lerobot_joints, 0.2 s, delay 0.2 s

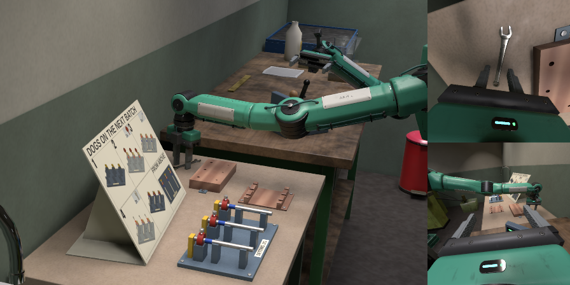R joints 48 23 -32 93 -62 71 -58, 591 -10 296, -19 98 -7, 98 19 7, 110. L joints 68 28 -48 32 -126 89 -100, 783 460 12, 0 0 -100, -99 12 0, 40. Torso joints 655. Base. Camera -426 2154 812, 51 -79 -33, -83 -56 6
{"right_j1.pos": 48.0, "right_j2.pos": 22.7, "right_j3.pos": -31.6, "right_j4.pos": 93.3, "right_j5.pos": -62.0, "right_j6.pos": 70.7, "right_j7.pos": -58.2, "right_grip.pos": 100, "left_j1.pos": 68.0, "left_j2.pos": 28.1, "left_j3.pos": -47.9, "left_j4.pos": 32.2, "left_j5.pos": -126.4, "left_j6.pos": 88.5, "left_j7.pos": -99.7, "left_grip.pos": 36, "t1.pos": 655.3, "forward.pos": 0.0, "left.pos": 0.0, "turn_left.pos": 0.0}

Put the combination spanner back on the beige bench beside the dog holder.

{"right_j1.pos": 48.0, "right_j2.pos": 22.7, "right_j3.pos": -31.6, "right_j4.pos": 93.4, "right_j5.pos": -62.0, "right_j6.pos": 70.7, "right_j7.pos": -58.2, "right_grip.pos": 100, "left_j1.pos": 69.6, "left_j2.pos": 29.7, "left_j3.pos": -46.0, "left_j4.pos": 37.0, "left_j5.pos": -127.3, "left_j6.pos": 93.8, "left_j7.pos": -98.1, "left_grip.pos": 36, "t1.pos": 655.4, "forward.pos": 0.0, "left.pos": 0.0, "turn_left.pos": 0.0}
